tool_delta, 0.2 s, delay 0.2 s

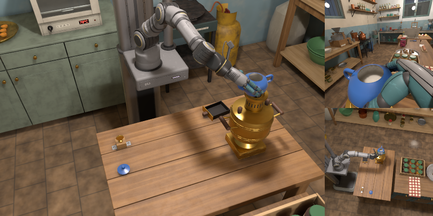R 303 699 855, 70 66 28, 37 1 -93, 81, tips 13 -11 103, 18 91 104, 3 86 106. Base. Camera 1867, -2 68 73, 100 4 0

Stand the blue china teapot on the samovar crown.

R515496526503501497491t498519502i499468504m501483500 B500500500
